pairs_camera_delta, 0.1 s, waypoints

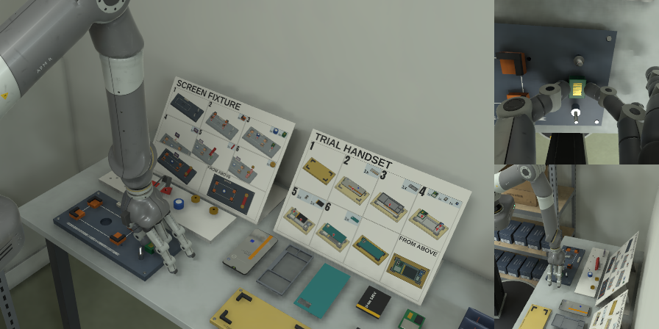R -241 196 1292, 2 77 64, 83 35 -44, 18, tips 0 -21 175, 30 101 174, 0 21 178, -30 96 176. Base. Camera 964, 8 -81 -58

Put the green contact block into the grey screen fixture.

position x=+0 y=+2 z=+1 rotation rx=+0.1 ry=-0.2 rz=-0.3 grip=-14 thumb thumb_x=+0 thumb_y=+5 thumb_z=-2 index index_x=+0 index_y=+0 index_z=+0 middle middle_x=+0 middle_y=-9 middle_z=-3 ring ring_x=+0 ring_y=+0 ring_z=+0 | base forward=+0 left=+0 turn_left=+0.0
